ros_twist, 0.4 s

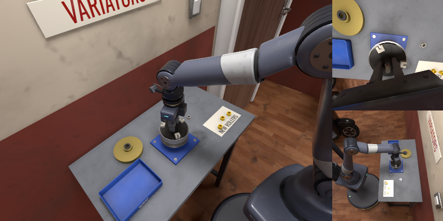R 479 241 118, 1 0 -100, 60 -80 0, 28. Camera 108 459 631, 63 -32 -71, -51 -86 -6

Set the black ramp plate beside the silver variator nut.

twist: {linear: {x: 0.000, y: -0.001, z: 0.083}, angular: {x: 0.00, y: 0.01, z: 0.00}}
gripper: {position: 0.018}
